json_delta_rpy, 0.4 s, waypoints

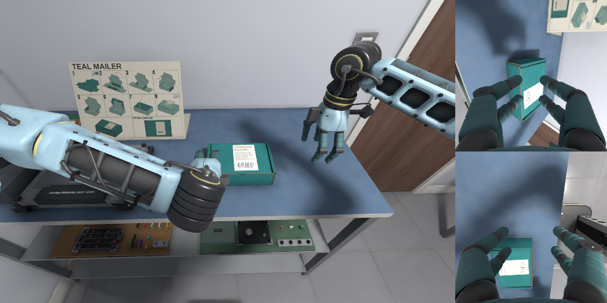R 503 -242 1023, 0 0 -100, -100 -2 0, 67, tips 19 -42 131, 19 42 131, -19 42 131, -19 -42 131. L 443 46 1000, 77 2 -64, 64 1 77, 26, tips 18 21 131, 19 -21 131, -19 -21 131, -19 21 131. Base. Head 0 45. Camera 135 -1 1376, 71 0 -71, 0 -100 0

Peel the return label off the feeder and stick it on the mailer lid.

{"done": true}
